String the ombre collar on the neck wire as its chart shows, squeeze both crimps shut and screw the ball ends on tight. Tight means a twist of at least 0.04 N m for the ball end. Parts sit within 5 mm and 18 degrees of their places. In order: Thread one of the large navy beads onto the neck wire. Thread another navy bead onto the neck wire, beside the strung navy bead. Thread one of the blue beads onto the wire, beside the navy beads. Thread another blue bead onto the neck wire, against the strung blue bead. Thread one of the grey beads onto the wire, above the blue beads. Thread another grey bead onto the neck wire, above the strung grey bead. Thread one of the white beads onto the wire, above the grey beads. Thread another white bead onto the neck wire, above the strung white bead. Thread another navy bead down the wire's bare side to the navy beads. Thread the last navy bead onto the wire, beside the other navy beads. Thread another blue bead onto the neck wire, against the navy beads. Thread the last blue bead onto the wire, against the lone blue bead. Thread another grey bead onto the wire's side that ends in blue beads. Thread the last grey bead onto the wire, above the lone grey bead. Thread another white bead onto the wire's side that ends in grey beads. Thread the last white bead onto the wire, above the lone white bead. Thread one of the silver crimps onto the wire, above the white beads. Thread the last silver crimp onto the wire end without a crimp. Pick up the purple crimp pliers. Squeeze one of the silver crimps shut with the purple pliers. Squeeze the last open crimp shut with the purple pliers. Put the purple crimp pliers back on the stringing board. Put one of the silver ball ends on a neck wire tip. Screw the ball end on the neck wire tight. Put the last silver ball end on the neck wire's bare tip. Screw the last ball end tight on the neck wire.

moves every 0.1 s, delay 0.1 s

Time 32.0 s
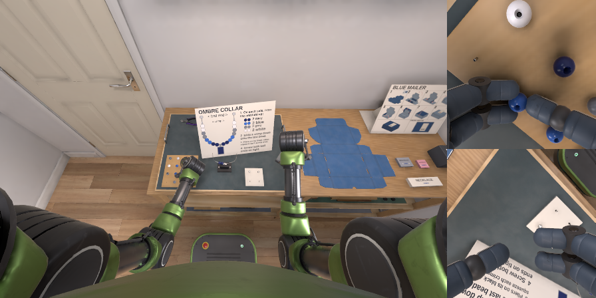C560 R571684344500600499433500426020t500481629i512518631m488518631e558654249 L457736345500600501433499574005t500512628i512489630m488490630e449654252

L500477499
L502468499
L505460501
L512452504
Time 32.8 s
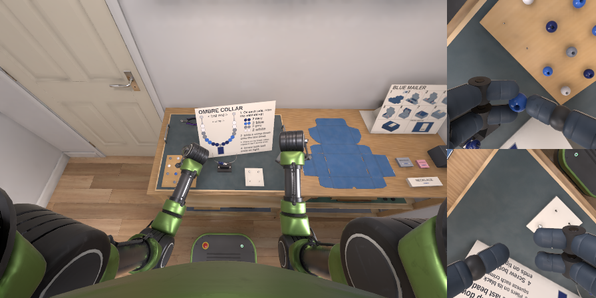C560 R571684344500600499433500426020t500481629i512518631m488518631e558654249 L465709348500600501433499575005t500512628i512489630m488490630e449654251

L537457512
L540463513
L541470513
L538480512
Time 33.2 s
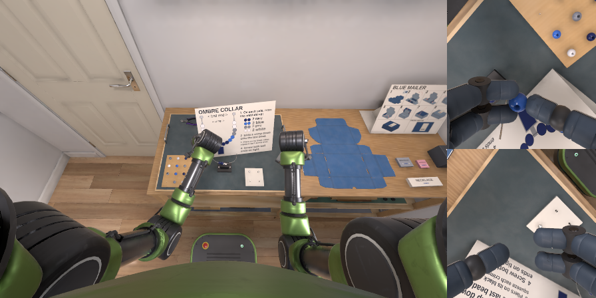C560 R571684344500600499433500426020t500481629i512518631m488518631e558654249 L478694353500600501433499575005t500512628i512489630m488490630e454653260

L531490510t500497499i500504498m500503498
L519496506499500499500
hold
L502499499
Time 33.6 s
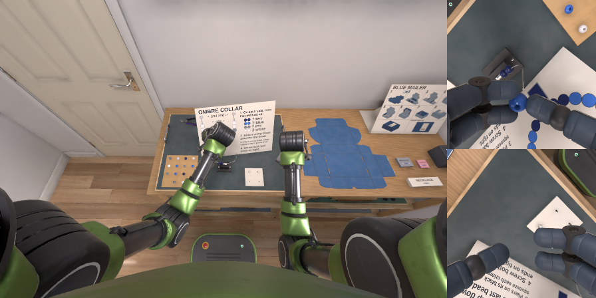C560 R571684344500600499433500426020t500481629i512518631m488518631e557654249 L488690356500600500433500575005t500512628i512489630m488490630e459651268

hold
hold
hold
hold
L496504501
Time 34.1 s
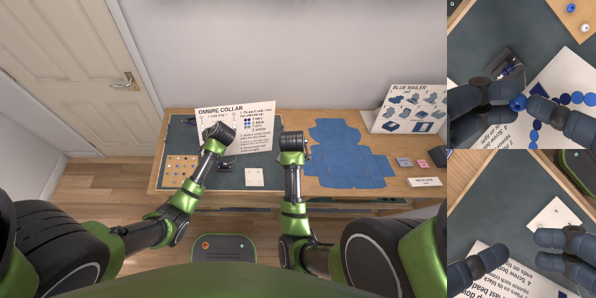C560 R571684344500600499433500426020t500481629i512518631m488518631e558654249 L489690356500600500433500575005t500512628i512490630m488490630e460650268

L494508502
L494510501
L497510500
L498509499
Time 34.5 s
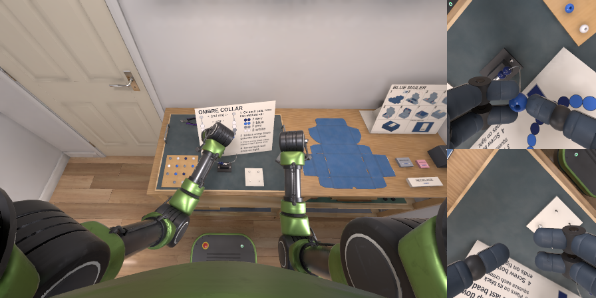C560 R571684344500600499433500426020t500481629i512518631m488518631e558654249 L487693357500600500433500575005t500512628i512490630m488490630e459650268

L499508499t500497499i500503498m500502499
L499506499t500499500i500501500m500501500
L500504499t500501500i500499500m500499500
L500502499t500502500i500498500m500498500
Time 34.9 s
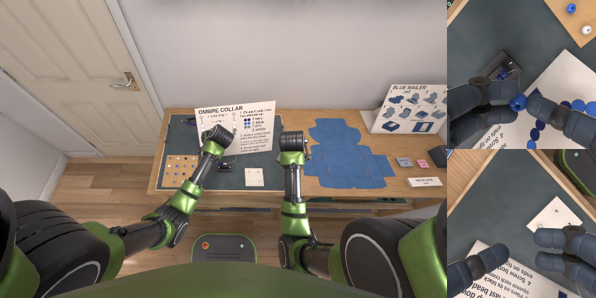C560 R571684344500600499433500426020t500481629i512518631m488518631e557654249 L487696357500600500433500575006t500512629i512489630m488490630e459651267

Lt500503500i500497500m500496500
Lt500504500i500496500m500495500
Lt500505500i500494500m500494500
Li500496500
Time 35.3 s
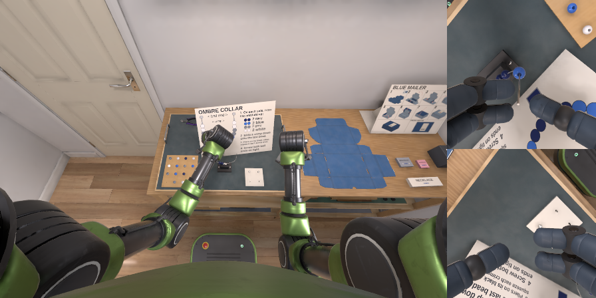C560 R571684344500600499433500426020t500481629i512518631m488518631e558654249 L487697357500600500433500575014t500516629i512485631m488486630e459651267

Lt500502501
L499494499i500499500
L499488499
L495482498
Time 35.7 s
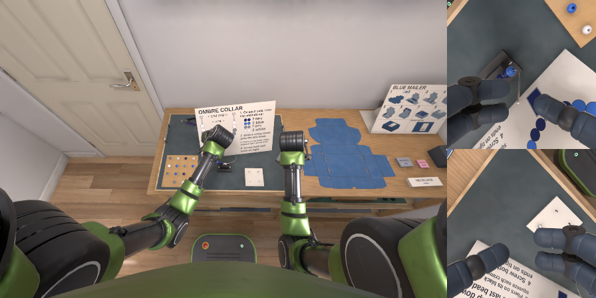C560 R571684344500600499433500426020t500481629i512518631m488518631e558654249 L487696357500600500433500575020t500519629i512482631m488482630e459651267

L490479497
L478484494
L465493492
L454504489m500500501
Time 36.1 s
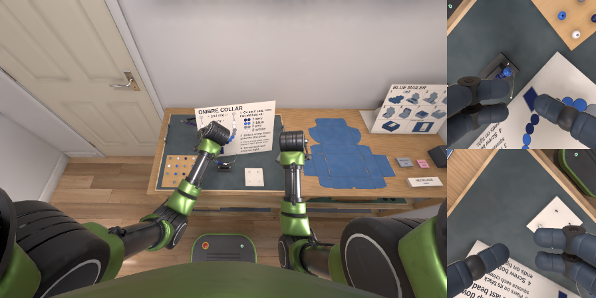C560 R571684344500600499433500426020t500481629i512518631m488518631e557654249 L482689356501600500433500575020t500519630i512482631m488482630e458651267

L447513488
L445521487
L446526487
L449530488
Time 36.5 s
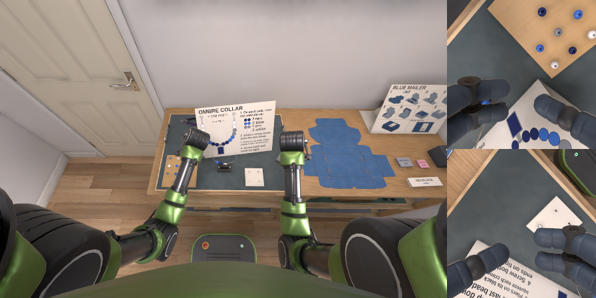C560 R571684344500600499433500426020t500481629i512518631m488518631e558654249 L464695352501600500433501575020t500519630i512482631m488482631e452653258

L451534489
L454538489
L457541490
L463544490
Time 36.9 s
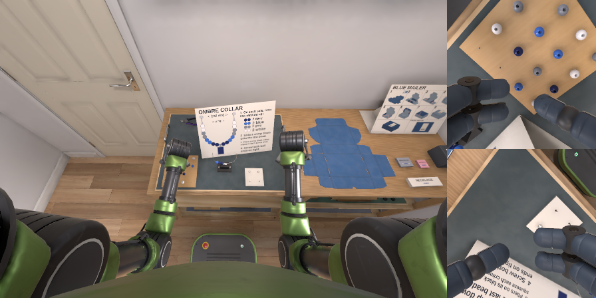C560 R571684344500600499433500426020t500481629i512518631m488518631e558654249 L446708348501600499433501575020t500519630i512482631m488482631e448654250

L469545492
L479542494
L488535496
L495523498
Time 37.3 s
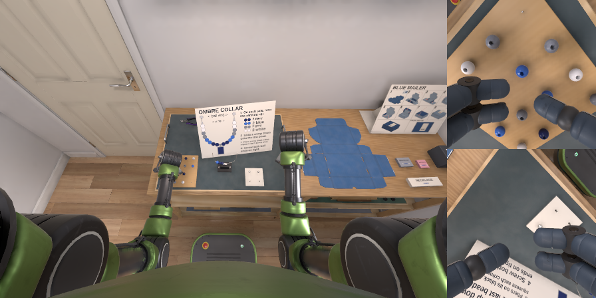C560 R571684344500600499433500426020t500481629i512518631m488518631e558654249 L436724346501600499433501575020t500519630i512482631m488482631e447654247

hold
hold
hold
L500506499
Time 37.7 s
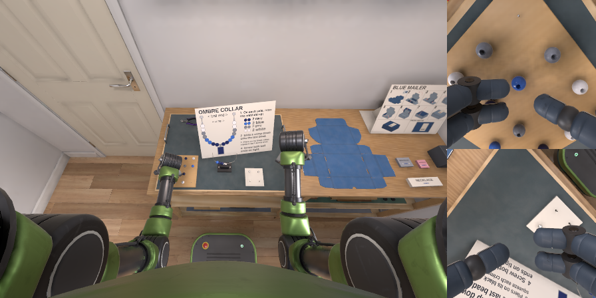C560 R571684344500600499433500426020t500481629i512518631m488518631e558654249 L435728345500600500433500575020t500519630i512482631m488482631e447654248

L500513499
L500520499
L500521498
L500516498
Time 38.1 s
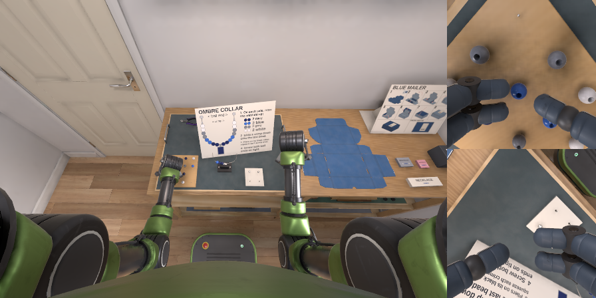C560 R571684344500600499433500426020t500481629i512518631m488518631e558654249 L435733345500600500433500575020t500519630i512482631m488482631e447654249

L500509499
hold
L500502499
Lt500501501
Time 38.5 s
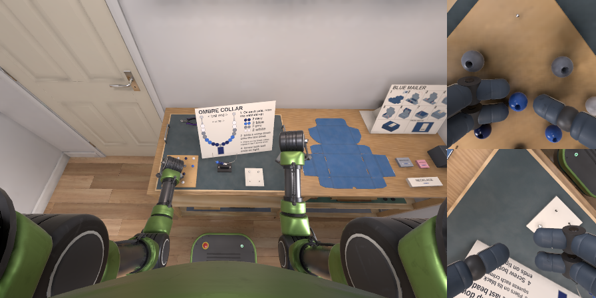C560 R571684344500600499433500426020t500481629i512518631m488518631e558654249 L435736345500600500433500575019t500518629i512482631m488482631e447654250

Lt500497501i500504500m500505500
Lt500496501i500505500
Lt500496501i500505500m500506500
Lt500496501i500505500m500506500
Lt500496501i500505500m500506500
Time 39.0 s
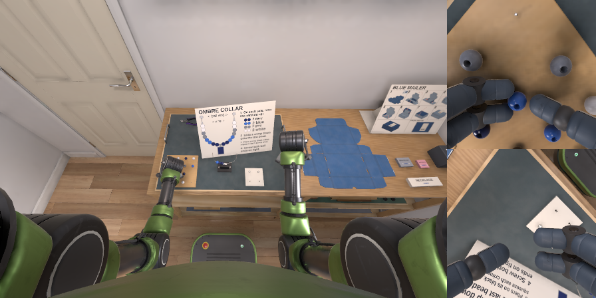C560 R571684344500600499433500426020t500481629i512518631m488518631e558654249 L435736346500600500433500575011t500515629i512486631m488487631e447654250

Lt500496501i500500499m500501500
Lt500500499i500501499m500501499
Lt500498498i500503498m500502498
Lt500497497i500505498m500505497
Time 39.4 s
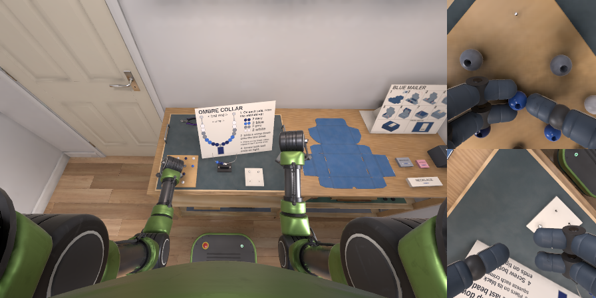C560 R571684344500600499433500426020t500481629i512518631m488518631e558654249 L435736346500600500433500575007t500512629i512487631m488489632e447654250

Lt500496498
L500501498
hold
Lm500502499
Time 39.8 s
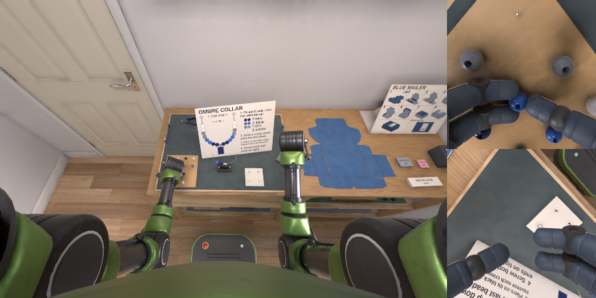C560 R571684344500600499433500426020t500481629i512518631m488518631e558654249 L435737345500600500433500575005t500512628i512489630m488491630e447654250

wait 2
L500497498
L500492499
L500484499
L501477499
L505467499
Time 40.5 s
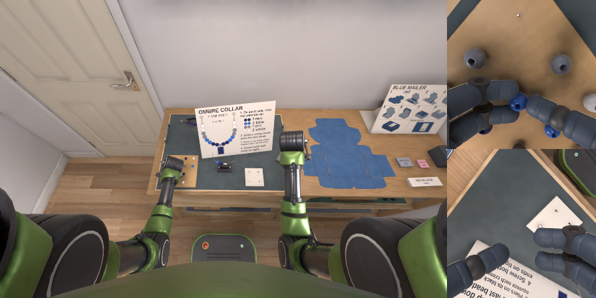C560 R571684344500600499433500426020t500481629i512518631m488518631e558654249 L435734345500600500433500575004t500512628i512489630m488491630e447654249

L511458501
L521452503
L530450506
L539452507
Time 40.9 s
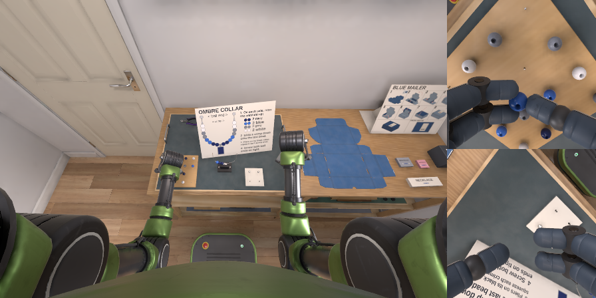C560 R571684344500600499433500426020t500481629i512518631m488518631e558654249 L438720346500600500433500575004t500512628i512489630m488491630e447654247

L544455509500500500500
L548459509
L551462509
L554467509
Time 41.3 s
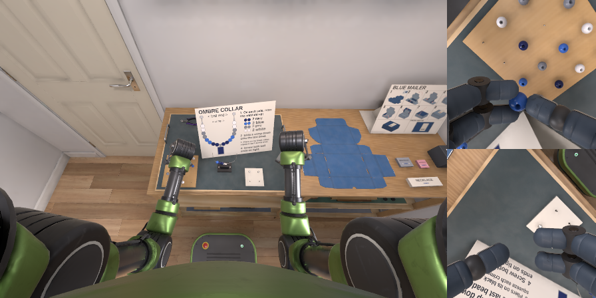C560 R571684344500600499433500426020t500481629i512518631m488518631e558654249 L453704349500600501433499575004t500512628i512489630m488491630e449654251

L555471510
L556477510
L554482510
L548490508
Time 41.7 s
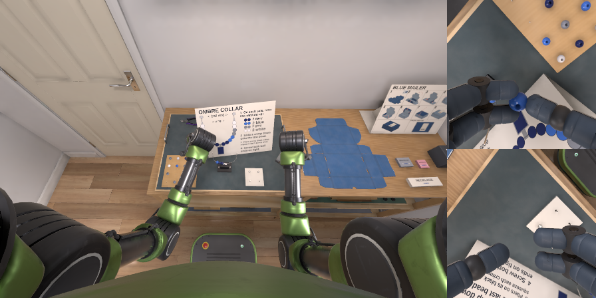C560 R571684344500600499433500426020t500481629i512518631m488518631e558654249 L473693353500600501433499575004t500512628i512489630m488491630e454653261

L538495506
L522498503
L509499501
hold
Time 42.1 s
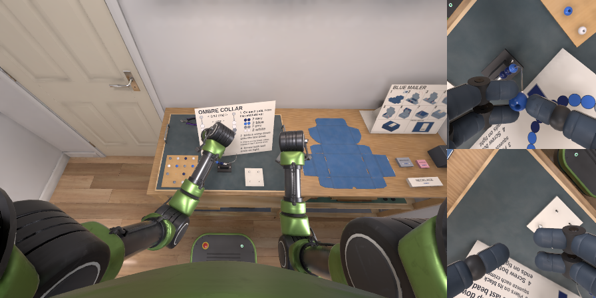C560 R571684344500600499433500426020t500481629i512518631m488518631e557654249 L488690356500600500433500575004t500512628i512489630m488491630e459651267

Li500504498
hold
hold
L500499499
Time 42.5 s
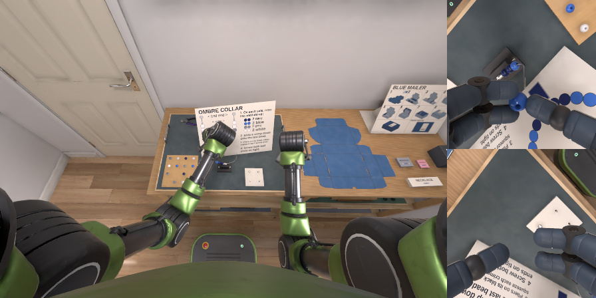C560 R571684344500600499433500426020t500481629i512518631m488518631e558654249 L488690356500600500433500575004t500512628i512489630m488491630e460650268

L499501500
L496505501
L495509502
L496510501
L498509500
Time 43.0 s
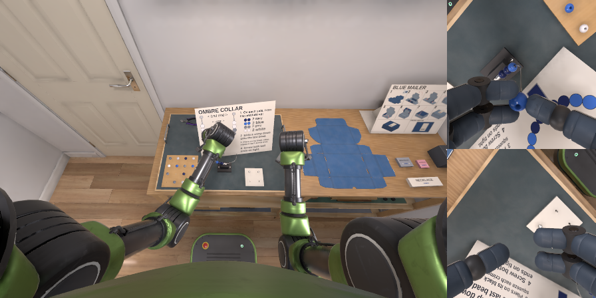C560 R571684344500600499433500426020t500481629i512518631m488518631e557654249 L488693357500600500433500575004t500512628i512489630m488491630e460650268

L499508499
L499507499t500498500i500502499m500501500
L499505499t500499500i500501500m500501500
L499503499t500501500i500498500m500498500
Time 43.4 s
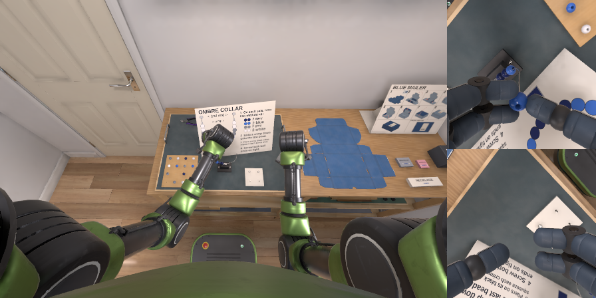C560 R571684344500600499433500426020t500481629i512518631m488518631e557654249 L487696357500600500433500575005t500512628i512489630m488491631e459651268

Lt500503500i500497500m500497500
Lt500504499i500496499m500496499
L500500499t500505500i500495500m500493500
Lm500493500
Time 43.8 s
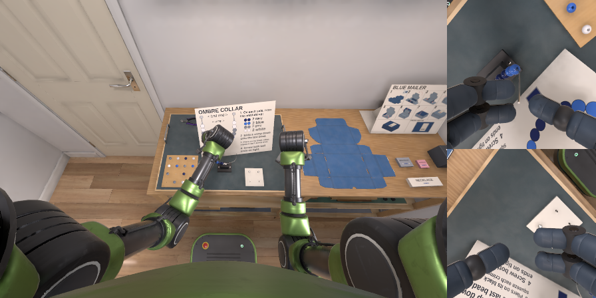C560 R571684344500600499433500426020t500481629i512518631m488518631e558654249 L487696357500600500433500575012t500515628i512485630m488488630e459651267

Lt500503501
L499496499
L499490499t500501501i500499500
L497483498
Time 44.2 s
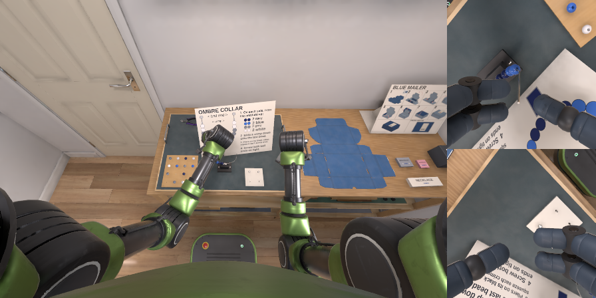C560 R571684344500600499433500426020t500481629i512518631m488518631e557654249 L487696357500600500433500575020t500519629i512482630m488482630e459651267

L492479496
L482482491
L469490485
L458500480
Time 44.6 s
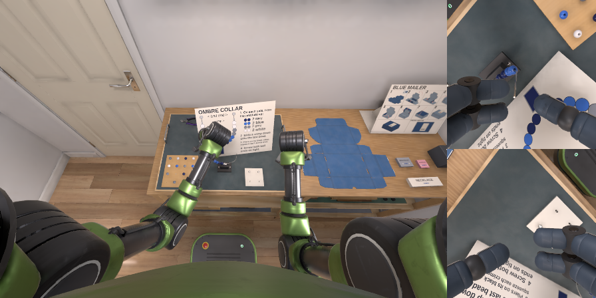C560 R571684344500600499433499426020t500481629i512518631m488518631e557654249 L483690355500600500433500575020t500519629i512482630m488482630e458651266

L449510477
L446518475
L446524475
L448528476
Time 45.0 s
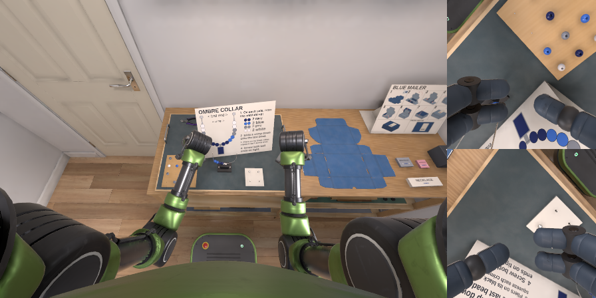C560 R571684344500600499433500426020t500481629i512518631m488518631e558654249 L465694347501600500433500575020t500519629i512482630m488482630e451654255

L450532477
L453537478
L456541479
L460544481
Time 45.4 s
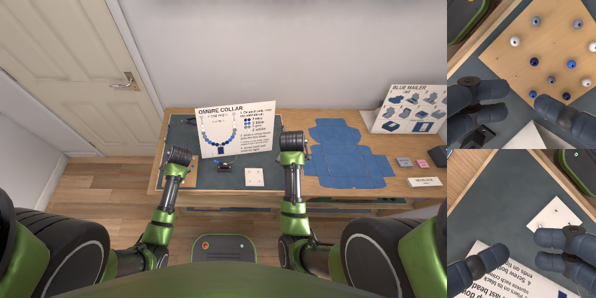C560 R571684344500600499433500426020t500481629i512518631m488518631e558654249 L448706339501600500433500575020t500519629i512482630m488482630e447654242

L466546484
L475544488
L484539492
L492527495
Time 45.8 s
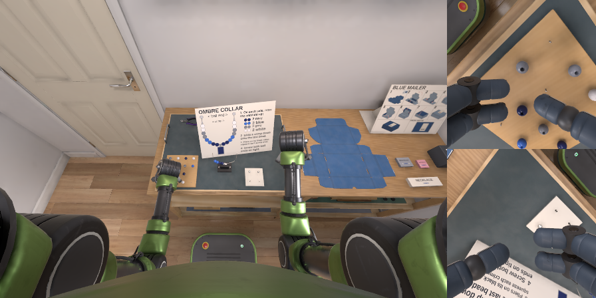C560 R571684344500600499433500426020t500481629i512518631m488518631e558654249 L436722334501600500433501575020t500519629i512482630m488482630e447654236

L497514498
hold
hold
hold
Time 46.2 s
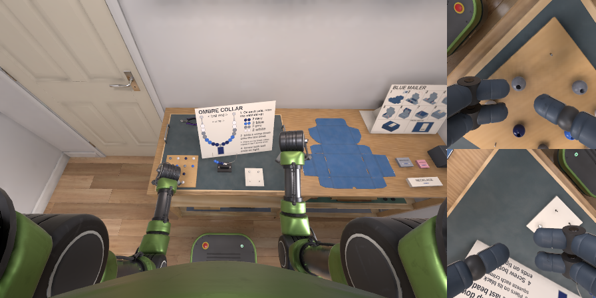C560 R571684344500600499433500426020t500481629i512518631m488518631e558654249 L435728333500600500433500575020t500519629i512482630m488482630e447654236

L500506499
L500514499
L500520499
L500521499
L500516499
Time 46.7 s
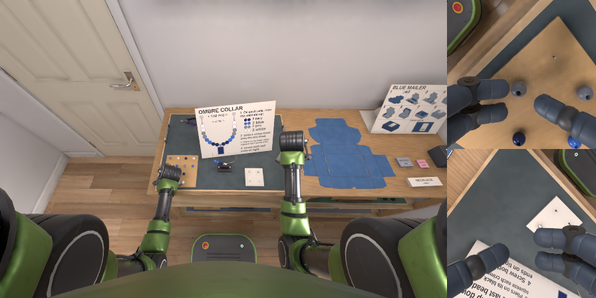C560 R571684344500600499433500426020t500481629i512518631m488518631e558654249 L435732333500600500433500575020t500519629i512482630m488482630e447654237

L500509499
L500504499
hold
Lt500501501
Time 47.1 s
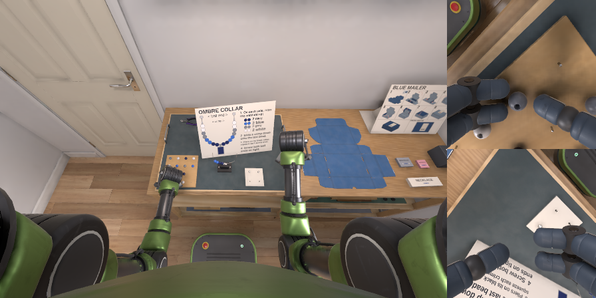C560 R571684344500600499433500426020t500481629i512518631m488518631e558654249 L435736334500600500433500575020t500519629i512482630m488482630e447654238

Lt500497501i500504500m500504500
Lt500496501i500505500m500505500
Li500505500m500505500
Lt500496500i500505500m500505500
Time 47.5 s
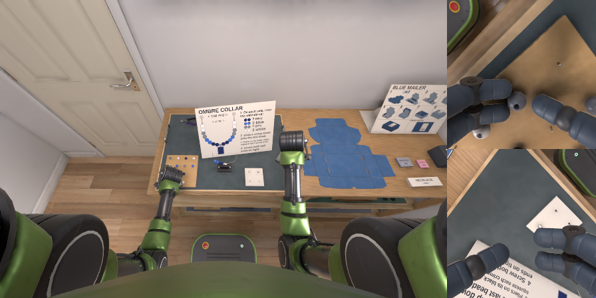C560 R571684344500600499433500426020t500481629i512518631m488518631e558654249 L435736334500600501433499575015t500516629i512485630m488484630e447654238

Lt500496501i500505500m500505500
Lt500496501i500505500m500505500
Lt500501501i500501500m500501500
Lt500499499i500502498m500501499
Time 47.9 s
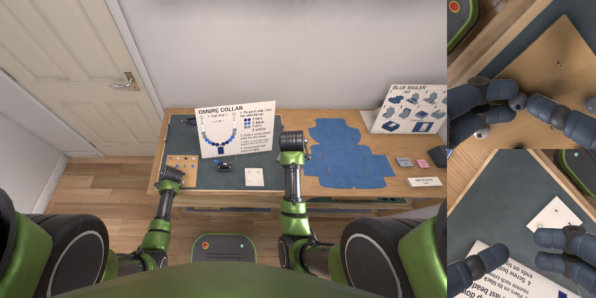C560 R571684344500600499433500426020t500481629i512518631m488518631e558654249 L435736334500600501433499575006t500512629i512489631m488489631e447654238

Lt500497498i500503498m500502498
Lt500496498i500503498m500503498
Lt500496498
Lt500496498i500504498
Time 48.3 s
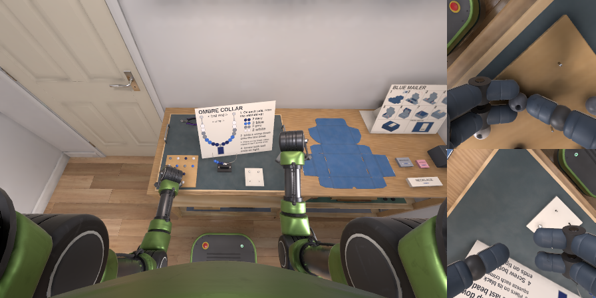C560 R571684344500600499433500426020t500481629i512518631m488518631e558654249 L435736334500600501433500575005t500512628i512489630m488490630e447654238

hold
hold
L500497498
L500492499
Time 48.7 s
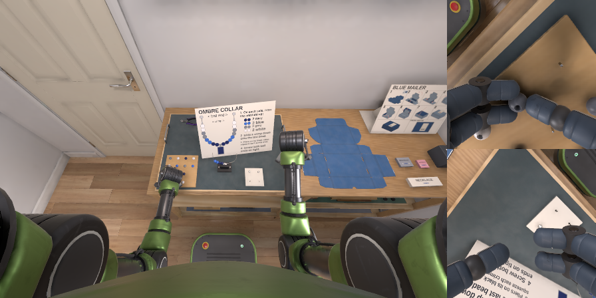C560 R571684344500600499433500426020t500481629i512518631m488518631e558654249 L435737334500600500433500575005t500512628i512490630m488490630e447654238

L500484499
L501477499
L505467501
L511457503
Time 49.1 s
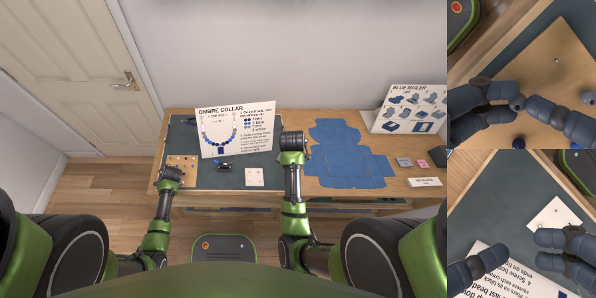C560 R571684344500600499433500426020t500481629i512518631m488518631e558654249 L435732333500600500433500575005t500512628i512490630m488490630e447654236

L522450508
L532449512
L540451517
L545455519
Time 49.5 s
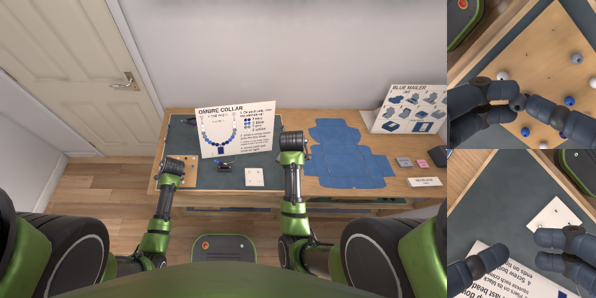C560 R571684344500600499433500426020t500481629i512518631m488518631e558654249 L442715336500600501433499575005t500512628i512490630m488490630e447654237

L549459520
L551464520
L554468521
L555472522
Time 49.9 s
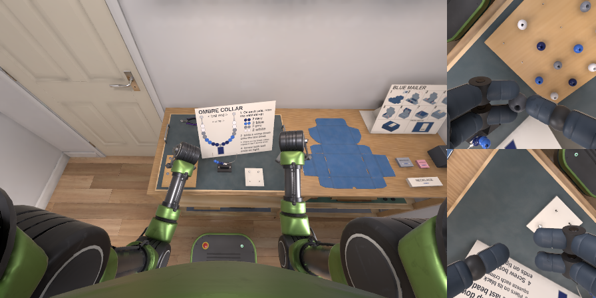C560 R571684344500600499433500426020t500481629i512518631m488518631e558654249 L459700343500600501433499575005t500512628i512490630m488490630e448654247

L556477522
L554482522
L547489519
L537495515500501500500
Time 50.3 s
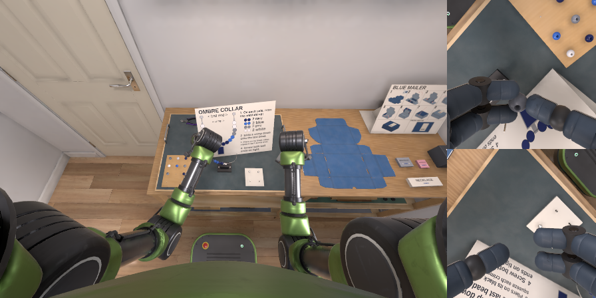C560 R571684344500600499433500426020t500481629i512518631m488518631e558654249 L479692352500600500433500575005t500512628i512490630m488490630e455652261

L522499508
hold
hold
hold
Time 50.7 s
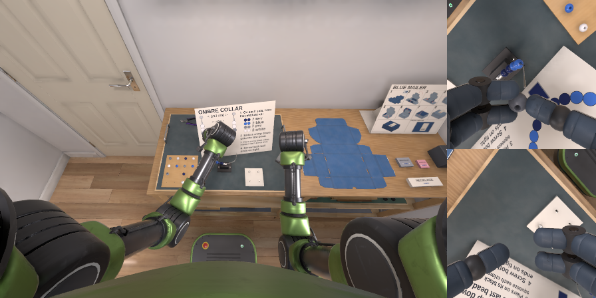C560 R571684344500600499433500426020t500481629i512518631m488518631e557654249 L488690356499600500434499575005t500512628i512490630m488490630e460650268

hold
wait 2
L499499499
hold
hold
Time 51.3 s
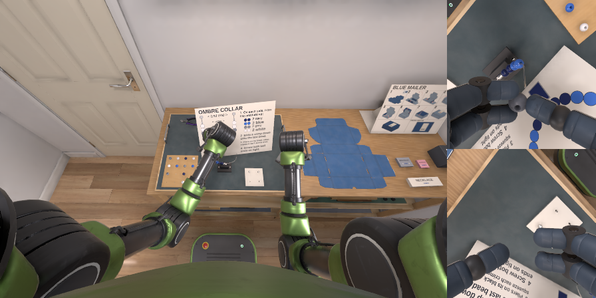C560 R571684344500600499433500426020t500481629i512518631m488518631e557654249 L488690356500600500434500575005t500512628i512490630m488490630e460650268

hold
L496504500
L494509501
L494511501
L497510500
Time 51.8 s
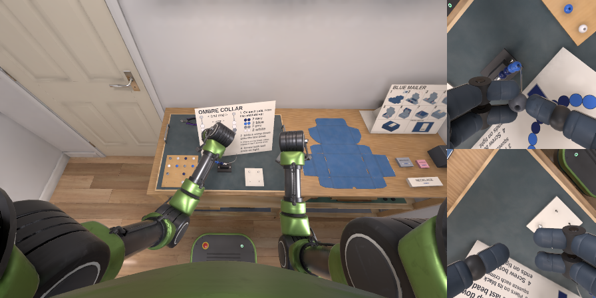C560 R571684344500600499433500426020t500481629i512518631m488518631e557654249 L487692357500600500434500575005t500512628i512490630m488490630e459651268

L499509500
L499508500t500498500i500503499
L500506499t500499500i500501500m500501500
L499504499t500501500i500499500m500499500
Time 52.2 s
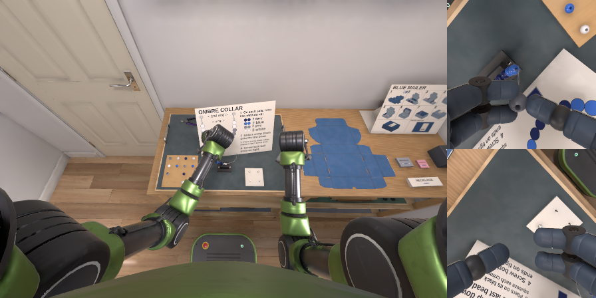C560 R571684344500600499433500426020t500481629i512518631m488518631e558654249 L487696357500600500434500575005t500512628i512490630m488490630e459651267

Lt500502499i500498500m500498500
Lt500503499i500497499m500496499
Lt500504500i500496500m500495500
Lt500504501i500494500m500494500
